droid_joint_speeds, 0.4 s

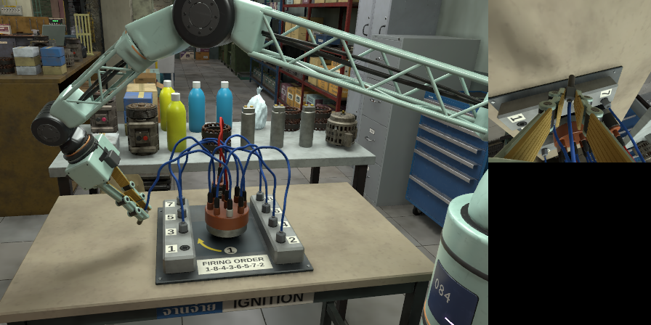R joints 24 70 59 -24 79 2, 779 -485 112, -54 -19 -82, -18 -93 33, 20. Torso joints 238. Base. Camera 675 586 655, -17 -92 -35, -99 17 3

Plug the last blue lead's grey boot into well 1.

[-0.12, -0.08, 0.18, 0.06, 0.29, -0.44, 1.00, 0.000, 0.000, 0.000, 0.000]
